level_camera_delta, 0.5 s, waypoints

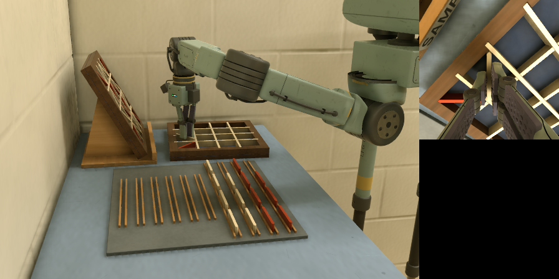R -71 413 1278, 1 100 1, 62 -1 78, 5. Base. Camera 1281, 0 32 95, 100 0 0

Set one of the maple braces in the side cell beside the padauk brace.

R500508500500500500495 B500500500
